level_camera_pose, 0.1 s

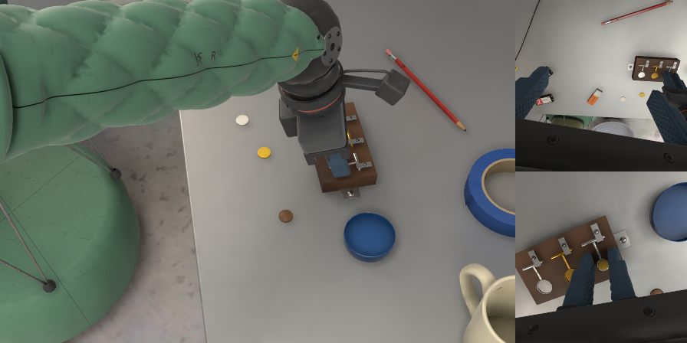R 69 633 458, 26 97 0, -1 0 -100, 17. L 117 400 666, 0 100 0, -1 0 -100, 110. Camera 670, -4 82 57, 100 5 0
R517658364526597500499500400017 L529600416500600500499500400110

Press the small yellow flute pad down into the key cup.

R517658364522598500499500400017
